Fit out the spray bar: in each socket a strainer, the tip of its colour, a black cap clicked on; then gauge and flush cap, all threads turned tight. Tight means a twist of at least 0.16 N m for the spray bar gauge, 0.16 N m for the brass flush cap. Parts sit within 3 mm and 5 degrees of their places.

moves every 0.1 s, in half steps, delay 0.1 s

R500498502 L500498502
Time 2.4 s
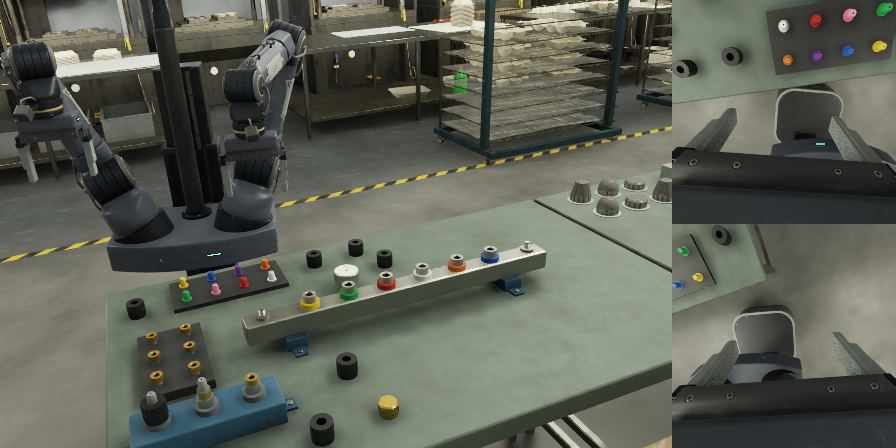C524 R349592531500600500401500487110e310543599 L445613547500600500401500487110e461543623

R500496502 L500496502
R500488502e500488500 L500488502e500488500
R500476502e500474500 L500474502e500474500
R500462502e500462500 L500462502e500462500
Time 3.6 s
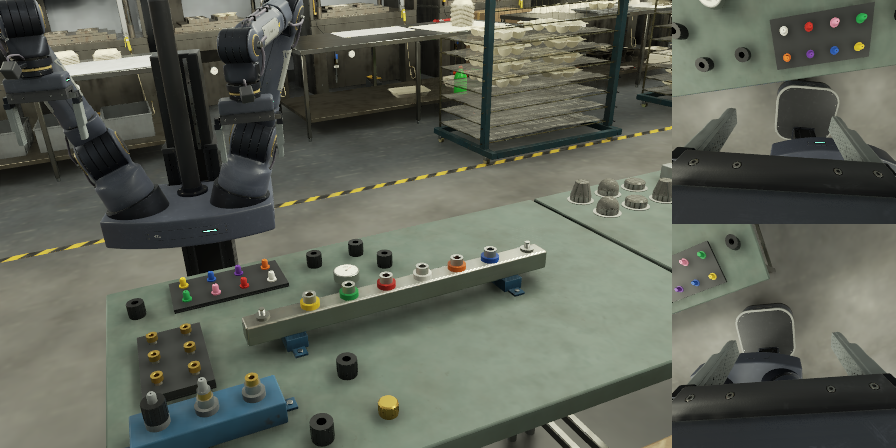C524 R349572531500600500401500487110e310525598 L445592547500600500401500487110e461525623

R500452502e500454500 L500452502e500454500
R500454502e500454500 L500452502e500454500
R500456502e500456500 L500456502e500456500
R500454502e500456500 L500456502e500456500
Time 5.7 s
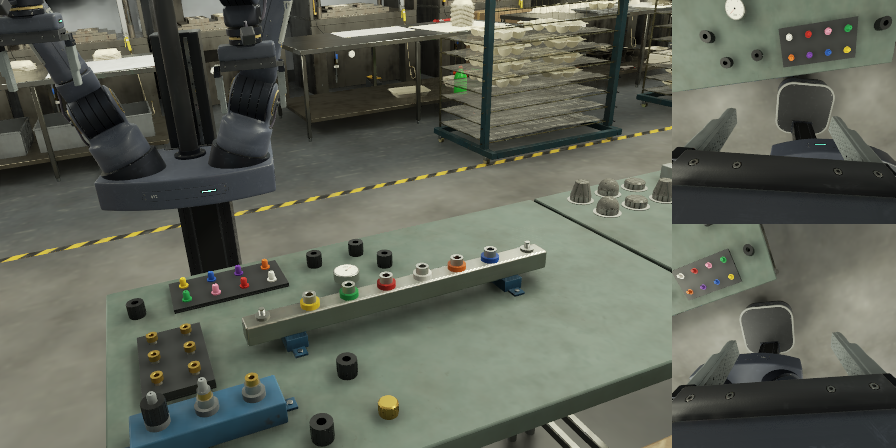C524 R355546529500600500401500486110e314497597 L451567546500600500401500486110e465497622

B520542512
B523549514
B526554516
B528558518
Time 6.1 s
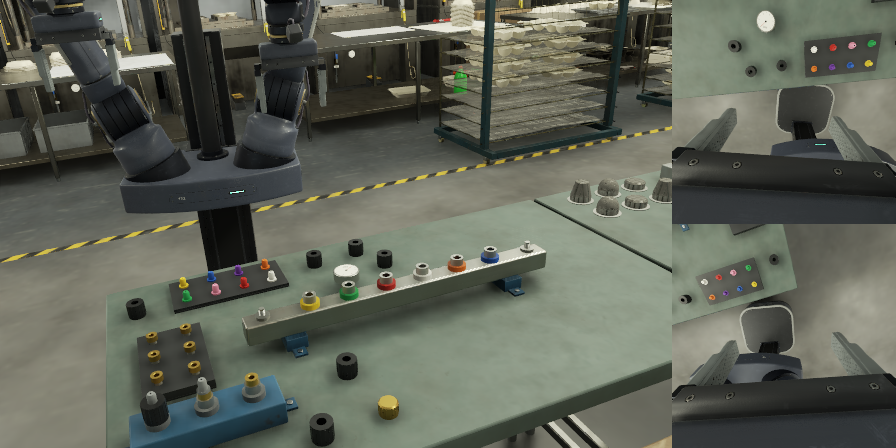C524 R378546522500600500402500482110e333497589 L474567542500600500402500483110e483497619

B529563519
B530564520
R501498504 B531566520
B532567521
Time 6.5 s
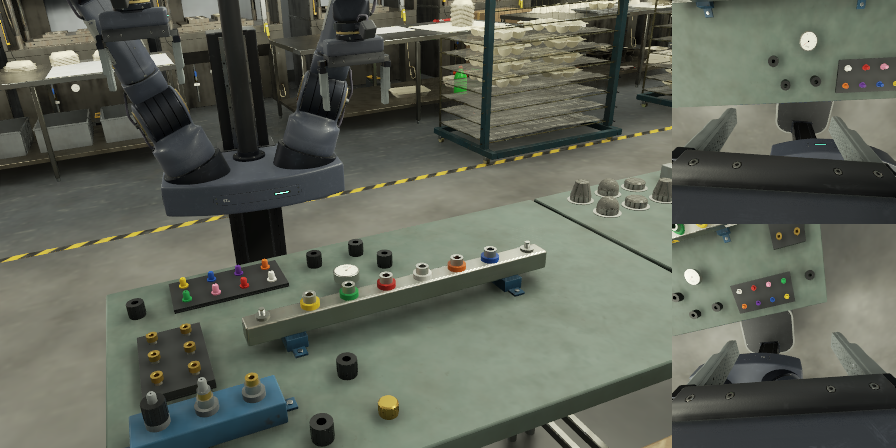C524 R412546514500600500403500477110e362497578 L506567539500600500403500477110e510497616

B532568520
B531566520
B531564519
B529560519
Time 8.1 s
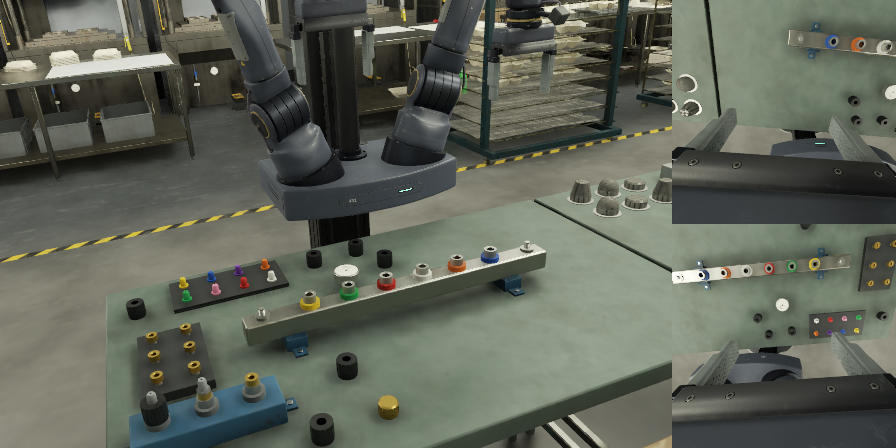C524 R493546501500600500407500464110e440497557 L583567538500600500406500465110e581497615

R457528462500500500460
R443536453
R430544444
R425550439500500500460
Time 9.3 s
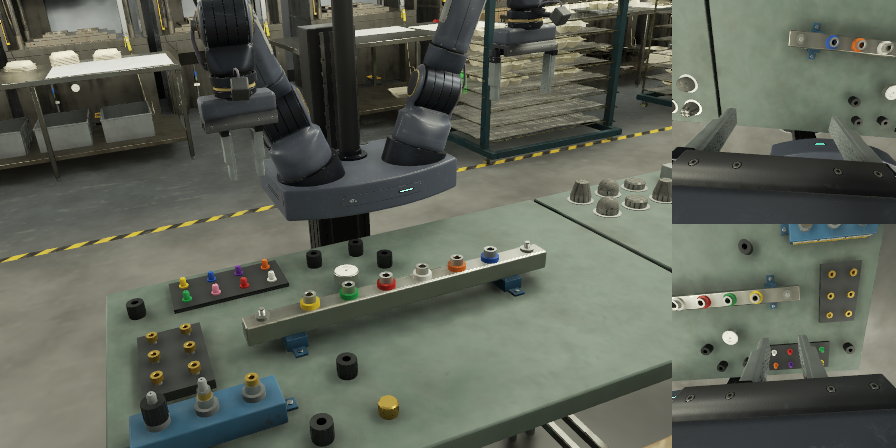C524 R454578466501600500407501464033e438503543 L584567538500600500406500465110e581497615

R438574447
R437580449
R441584450
R447586454
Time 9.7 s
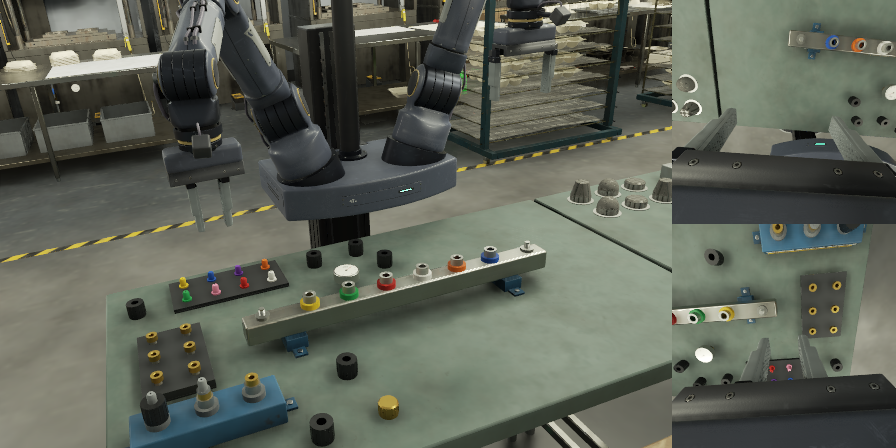C524 R441594455501600500407501464033e437511531 L584567538500600500406500465110e581497615

R450588458
R455592463
R460598467500502500500
R465600472
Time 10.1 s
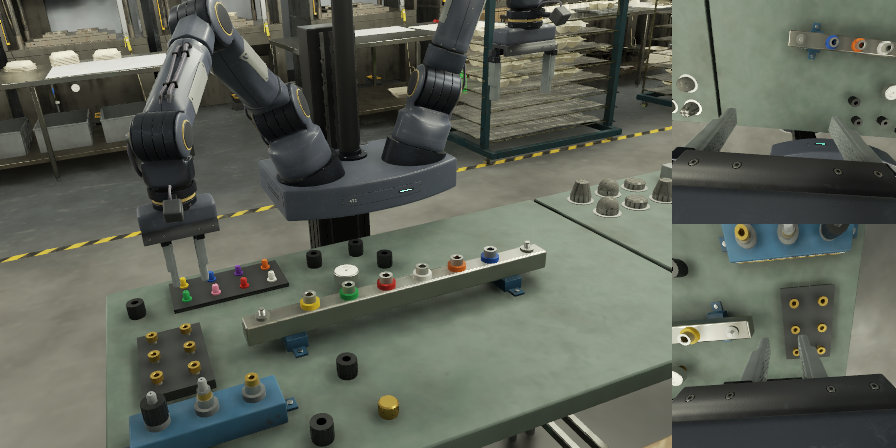C524 R431613446501600500407501465033e435522519 L584567538500600500406500465110e581497615

R474594480
R483584486
R492570492
R497554497
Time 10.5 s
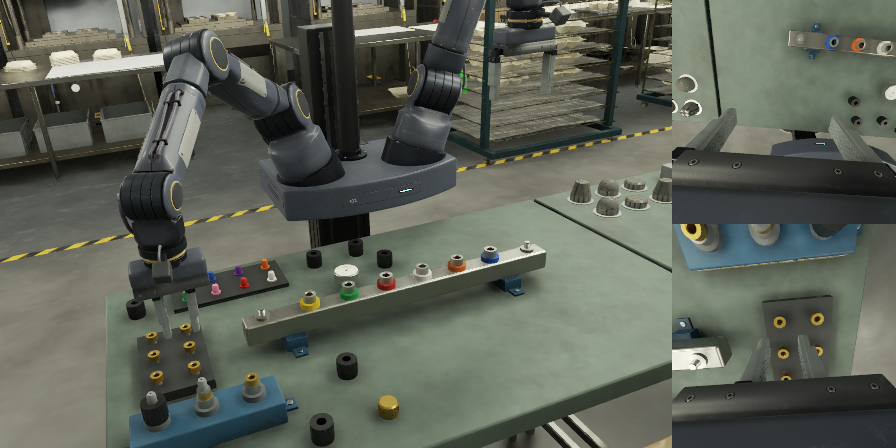C524 R426632441501600501406501465033e432535511 L583567538500600500406500465110e581497616

R498540502
R500526502
R500510500
R502502502
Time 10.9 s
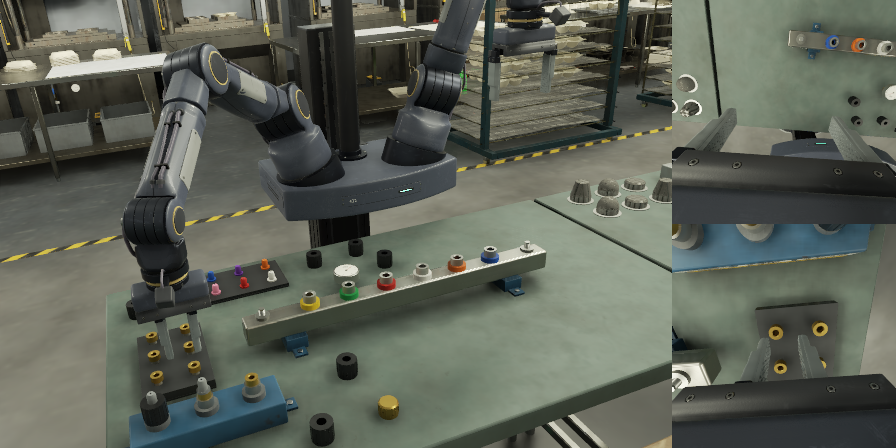C524 R426640441501600500406501465033e432541508 L583567538500600500406500465110e581497616

hold
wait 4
R503496503
hold
hold
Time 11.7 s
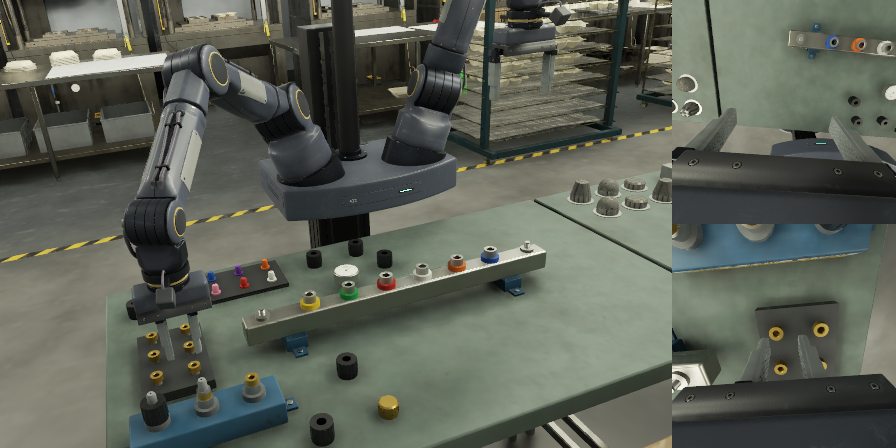C524 R426640441501600500406501465033e432541508 L583567538500600500406500465110e581497615

hold
R507512504500500502500
R513526505
R514532503
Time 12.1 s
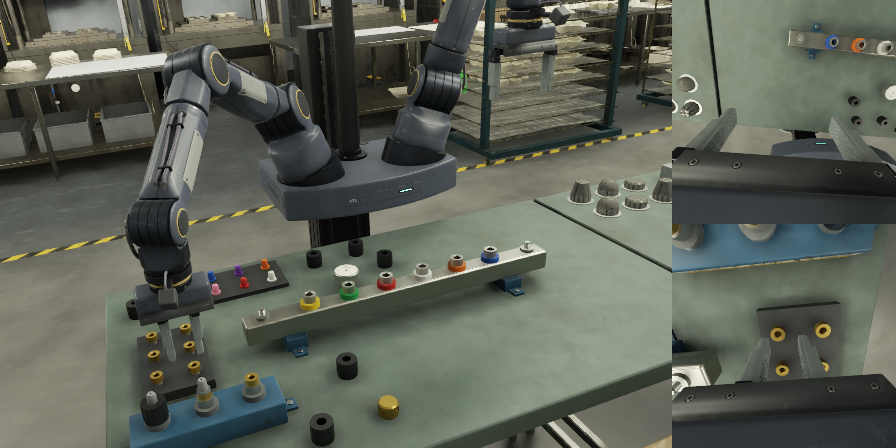C524 R427642441500600500406500465033e432541508 L583567538500600500406500465110e581497615

R508528502
R503524503
R500516502
R500506502
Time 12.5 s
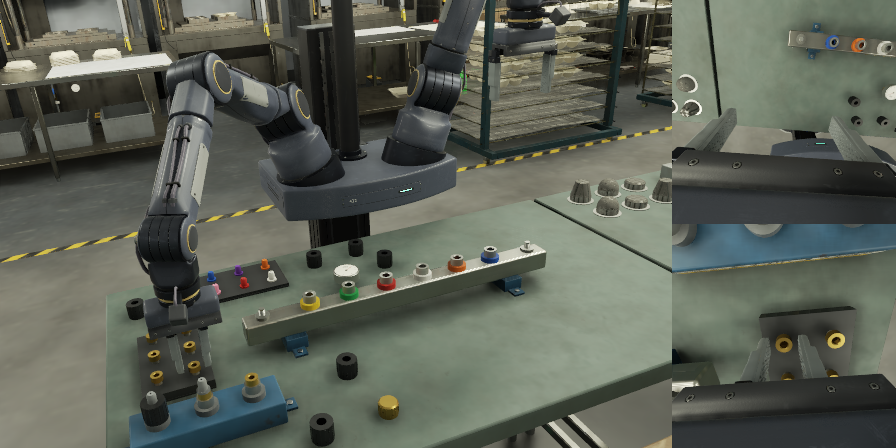C524 R428648441500600500406500465033e433544506 L584567538500600500406500465110e581497615

hold
hold
R502498502500500500478
hold
hold
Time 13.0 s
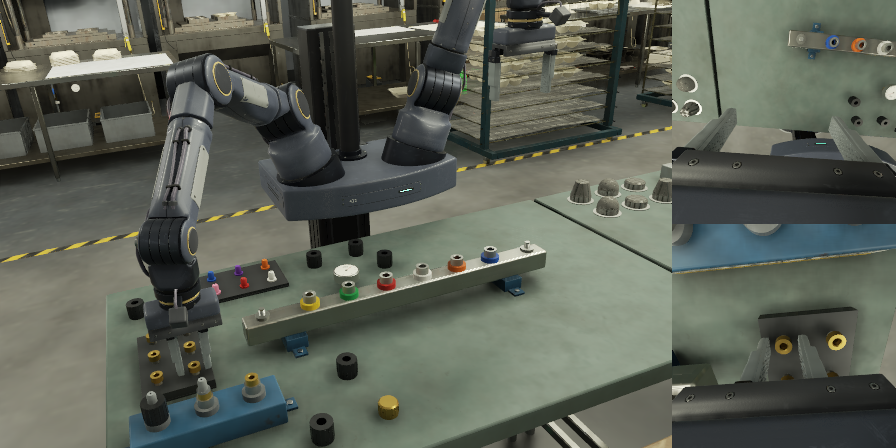C524 R428649441500600500406500465033e433545506 L584567538500600500406500465110e581497615

hold
hold
hold
R500494502
R500480502
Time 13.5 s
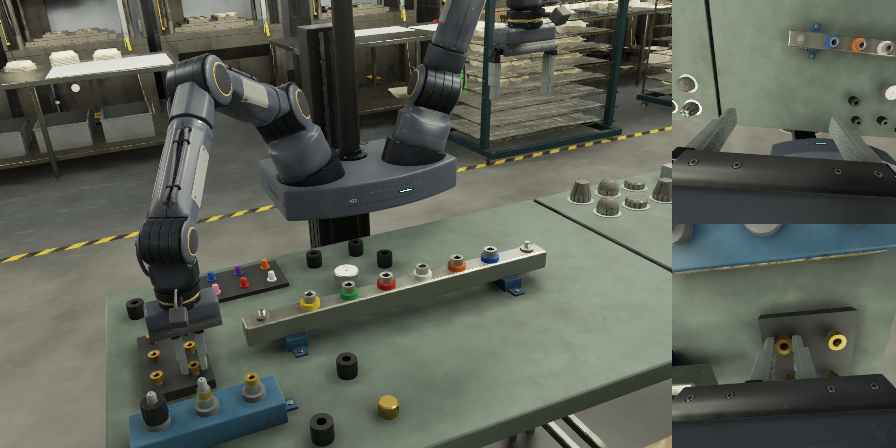C524 R428649441500600500406500465019e433545506 L584567538500600500406500465110e581497615

R502460502
R515438507
R532424515
R557426529
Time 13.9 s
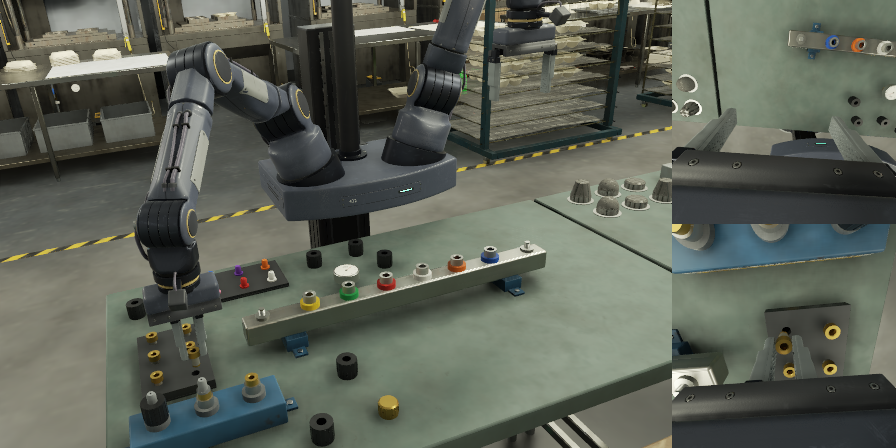C524 R430640442500600500406500465019e434540508 L583567538500600500406500465110e581497615

R580434538
R595448545
R598458548
R602466549
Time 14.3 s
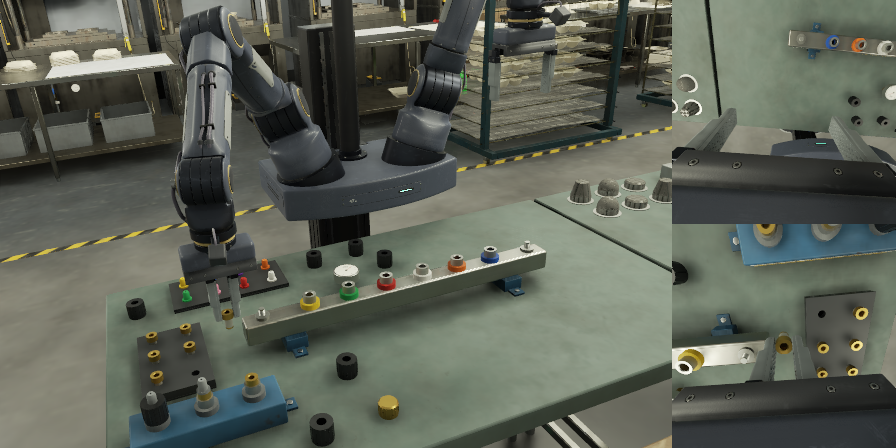C524 R444628448500600500406500465019e440527514 L584567538500600500406500465110e581497615

R600470547
R604474549e532468521
R606478550
R604480549
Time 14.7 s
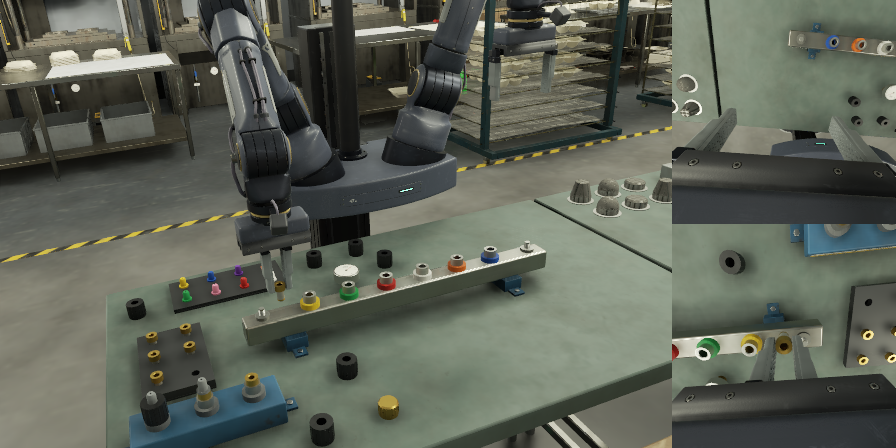C524 R468622459500600500406500465019e447518519 L584567538500600500406500465110e581497615

R602484549
R602486549
R606488550
R604488549
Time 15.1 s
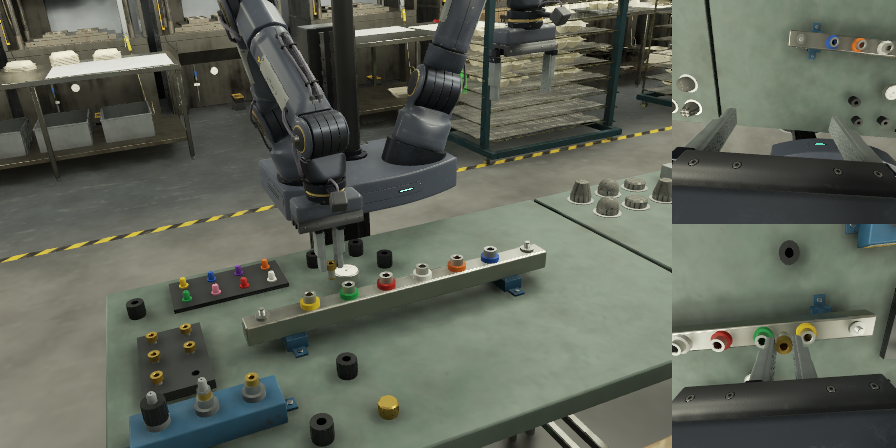C524 R489619469500600500406500465019e456514523 L584567538500600500406500465110e581497615

R606490550
R604492549
R606494550
R606494550
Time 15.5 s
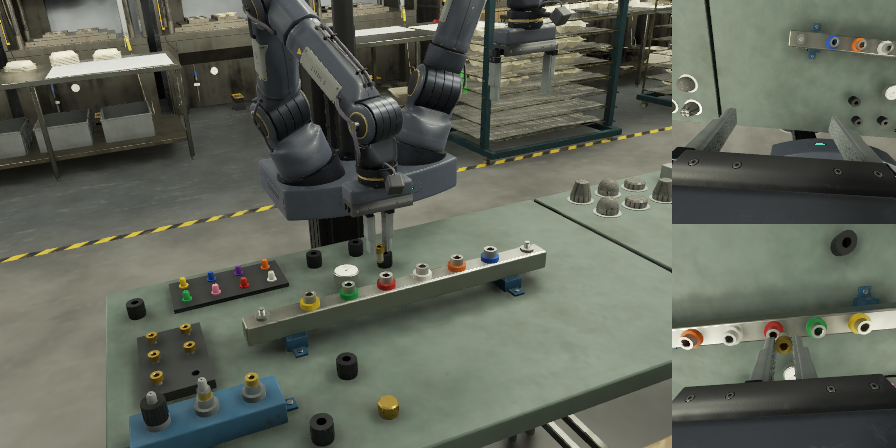C524 R510617479500600500406500465019e466512525 L584567538500600500406500465110e581497615

R606494550
R604498549
R602500549
R602500549498500500500
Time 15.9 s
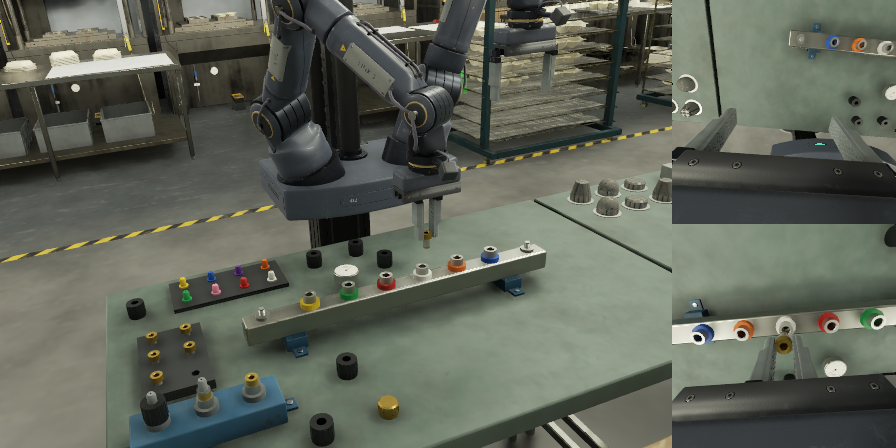C524 R532617488500600500406500465019e479514527 L584567538500600500406500465110e581497615

R604502549
R595504545
R582506538
R566508533
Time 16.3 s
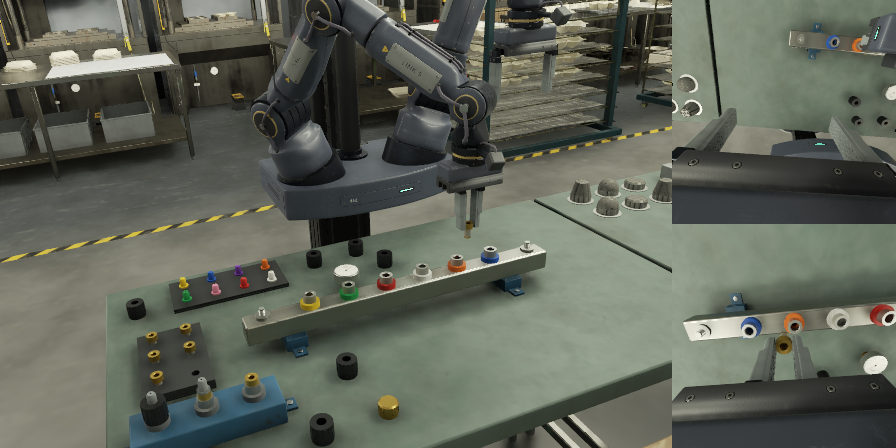C524 R553618498499600500406499465019e493517530 L584567538500600500406500465110e581497615

R551508528
R535508518
R522508511
R509506506
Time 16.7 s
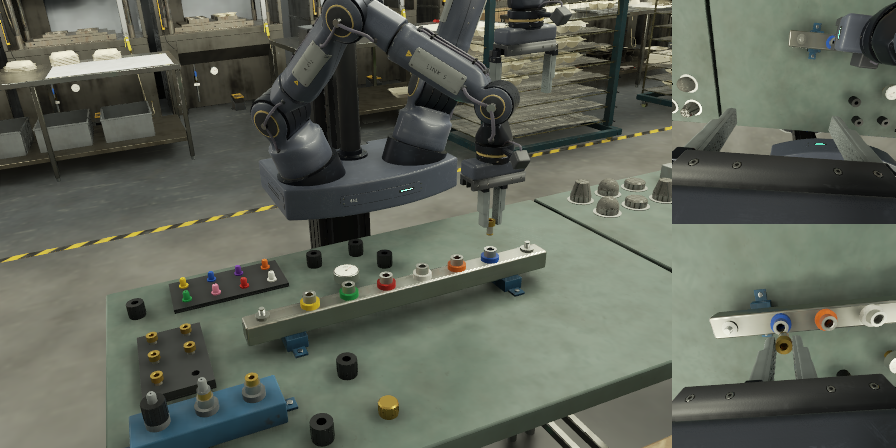C524 R563620502499600500406499465019e502521532 L584567538500600500406500465110e581497615

hold
hold
hold
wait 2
R494500499
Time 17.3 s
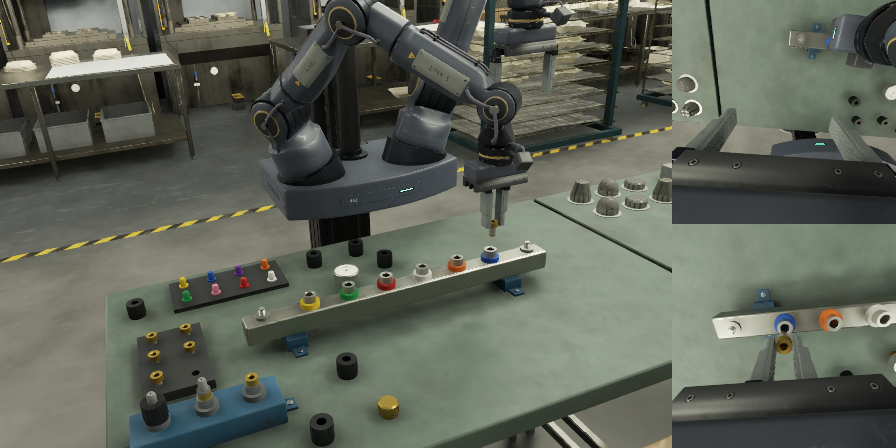C524 R564620503500600500406500465019e503522532 L584567538500600500406500465110e581497615

R492500498
hold
hold
hold
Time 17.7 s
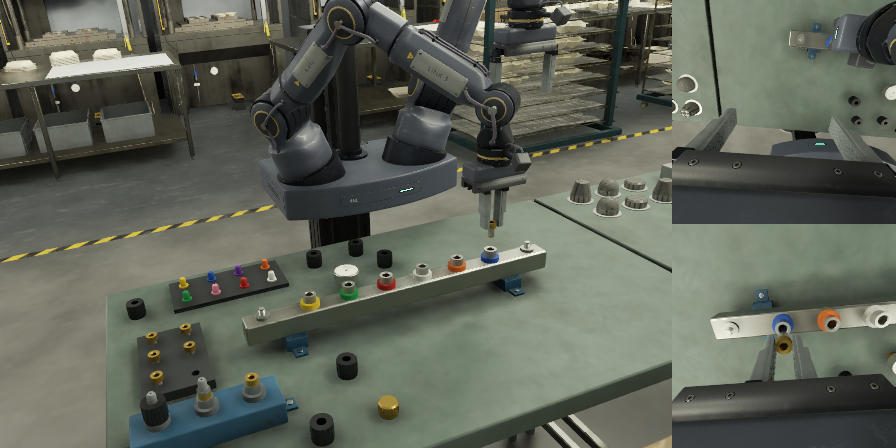C524 R563620502500600500406500465019e502522532 L584567538500600500406500465110e581497615

R499512504
R498526508
R496532507
R497528503
R498526502
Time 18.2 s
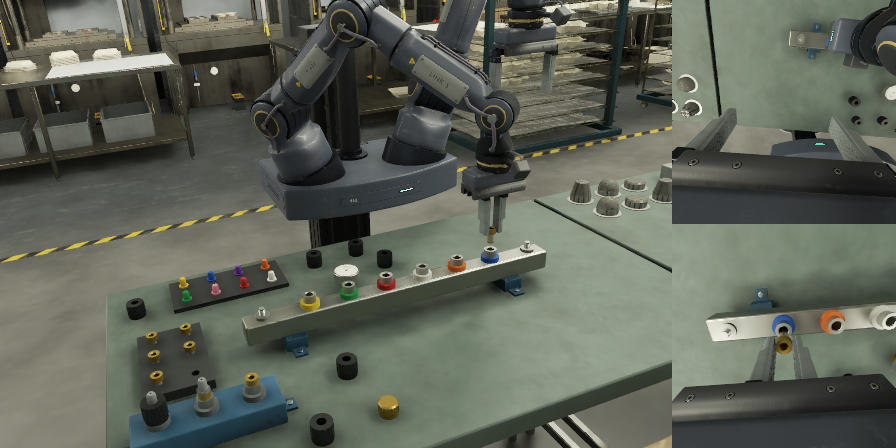C524 R563625503500600500406500465019e504524532 L584567538500600500406500465110e581497615

R498526502
R498522502
R498518502
R498512502
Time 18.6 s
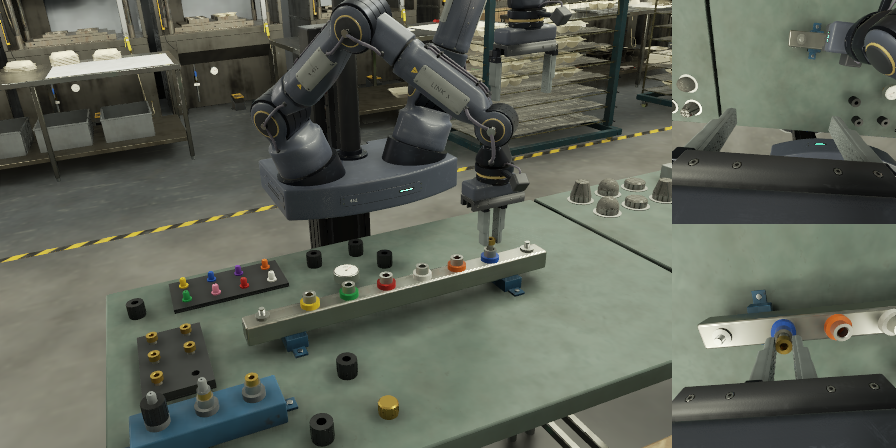C524 R563630503500600500406500465019e506526531 L584567538500600500406500465110e581497615

R498508502
R498504502
hold
hold
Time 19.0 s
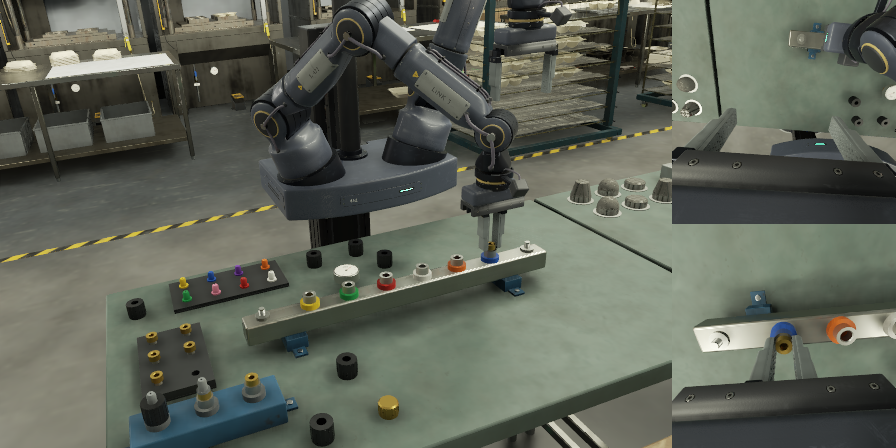C524 R563632503500600500406500465019e506527530 L584567538500600500406500465110e581497615

hold
R498498502500500500514
hold
hold
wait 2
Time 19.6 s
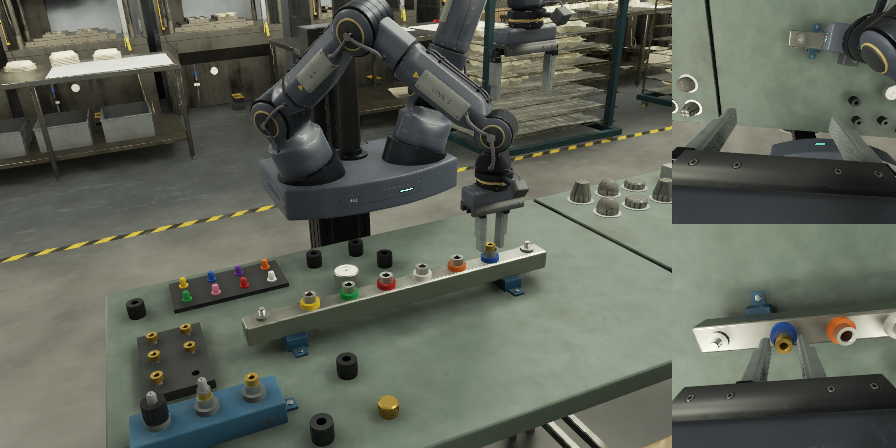C524 R563633503500600500406500465033e506527530 L584567538500600500406500465110e581497615

hold
R498488502
R498472502
R480464496
R450466485
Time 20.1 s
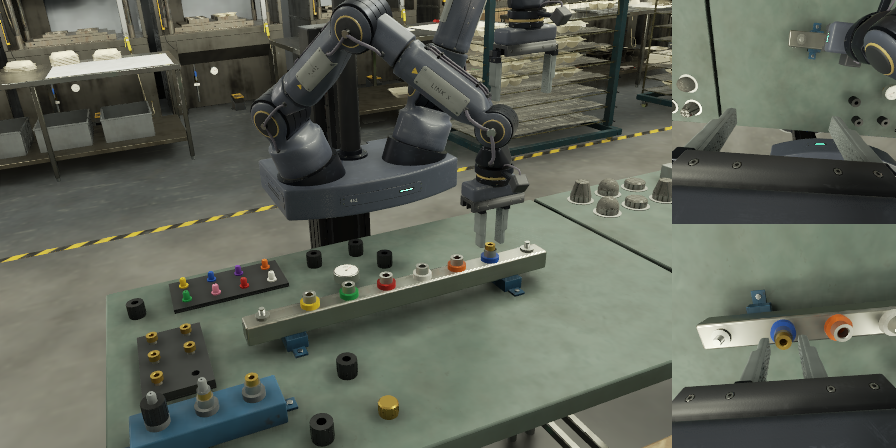C524 R563629503500600500406500465033e506526531 L584567538500600500406500465110e581497615

R418476472
R403484466e427470478
R393490464e425474477
R391492464
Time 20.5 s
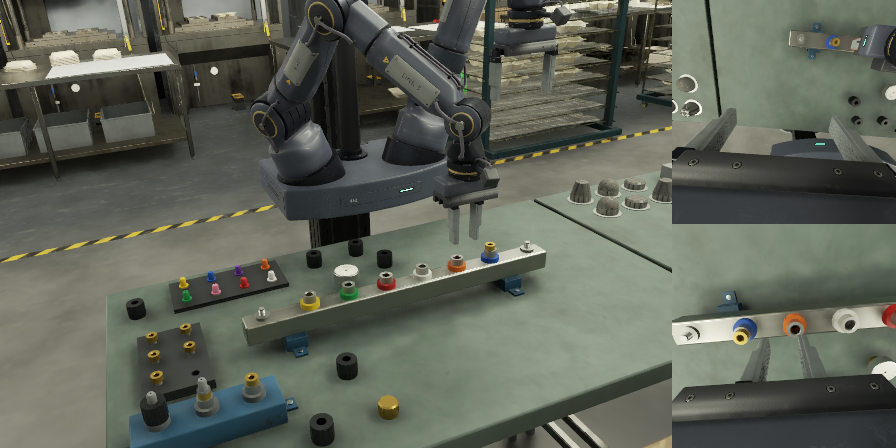C524 R547625497500600500406500465033e494519529 L584567538500600500406500465110e581497615

R393494464
R391496464
R391498464
R393500464
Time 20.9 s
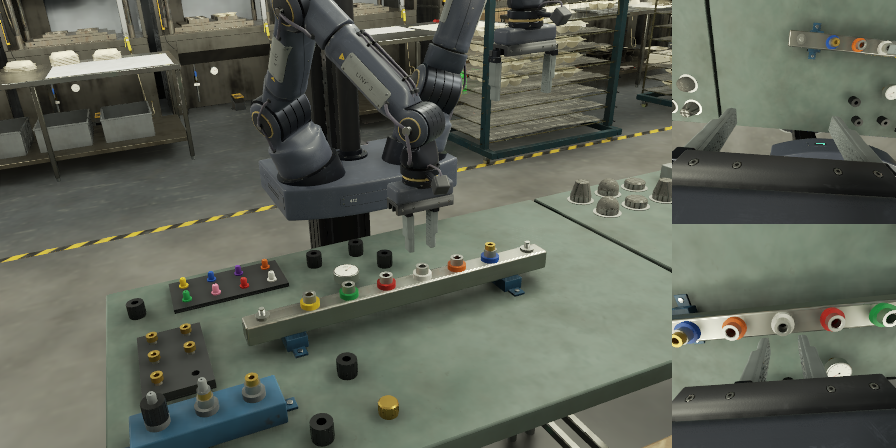C524 R525624490500600500406500465033e480514526 L584567538500600500406500465110e581497615

R393500464
R393500464
R391500466
R391502466
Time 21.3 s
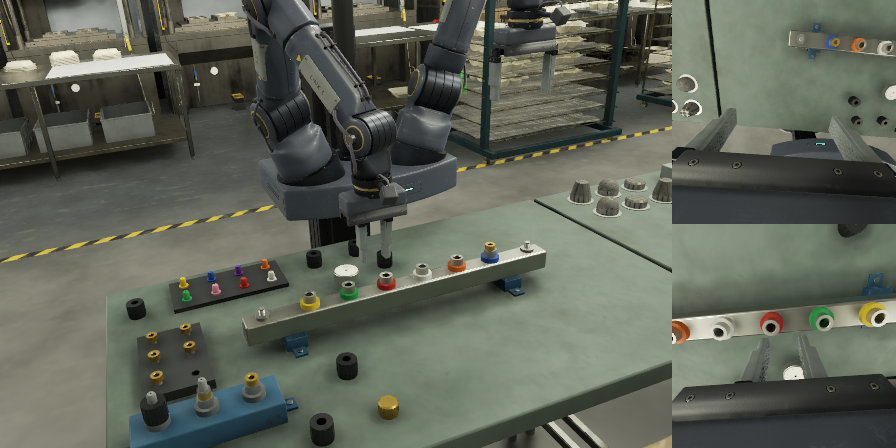C524 R503624482500600499406500465033e466512525 L584567538500600500406500465110e581497615

R393504464502500500500
R395504465
R395504465
R393506466
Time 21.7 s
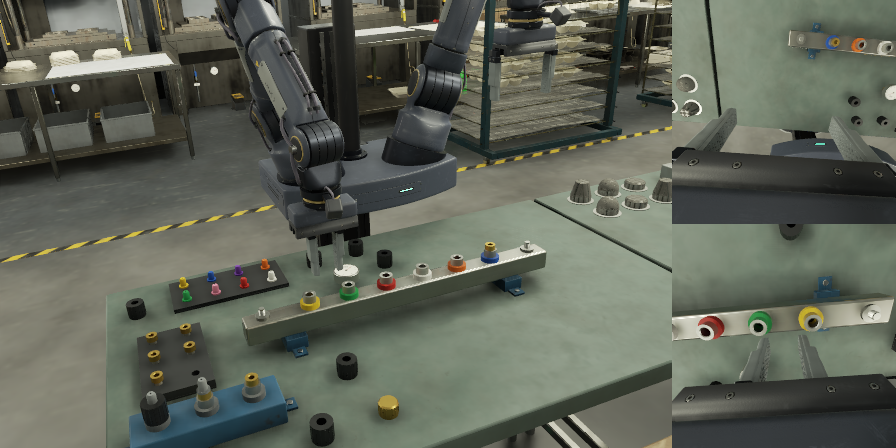C524 R484625476500600500406500465033e455513524 L584567538500600500406500465110e581497615

R395508465
R393510464
R395512465
R397512467
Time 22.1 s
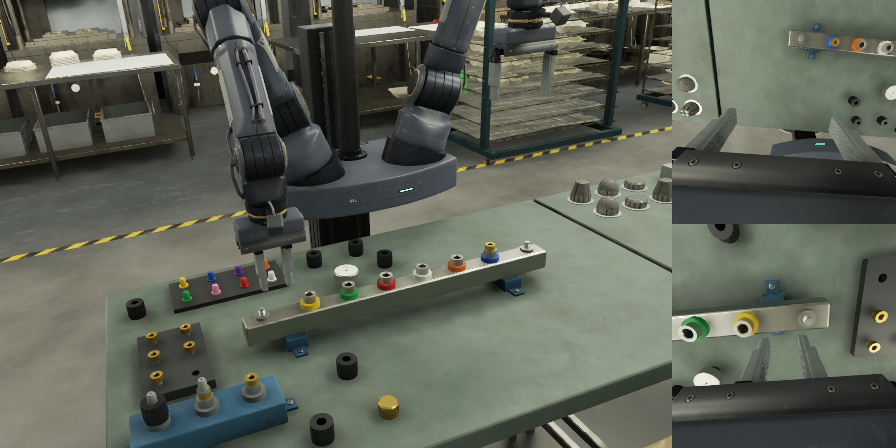C524 R459627467500600501406500465033e445515523 L584567538500600500406500465110e581497615

R397514467
R395518467
R404524469
R412526471
